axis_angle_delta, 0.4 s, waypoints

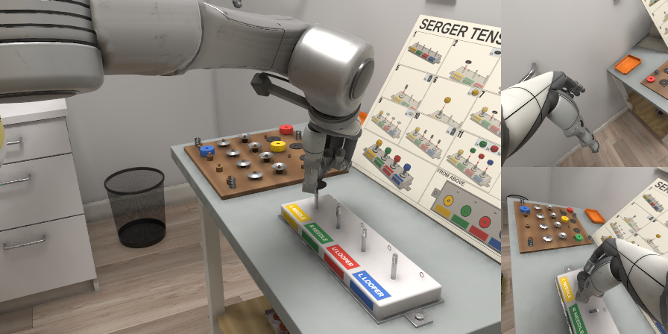R 622 -263 885, -16 8 -98, 62 78 -4, 10, tips 17 33 123, 18 70 123, 7 48 73, -11 44 65. L 584 338 1087, 0 0 -100, -100 0 0, 104, tips 9 10 133, 25 -112 135, 6 -113 135, -11 -113 131. Base. Camera 381 -900 1222, 20 89 -41, 97 -24 -4

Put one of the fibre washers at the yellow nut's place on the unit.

right position: -0.1 0.1 -0.7; gripper: 0.0; thumb: -0.1 0.3 -0.1; index: 0.0 -0.3 -0.1; middle: 0.0 0.0 0.0; ring: 0.0 0.0 0.0
left position: 0.0 0.0 0.0
base: 0.0 0.0 0.0
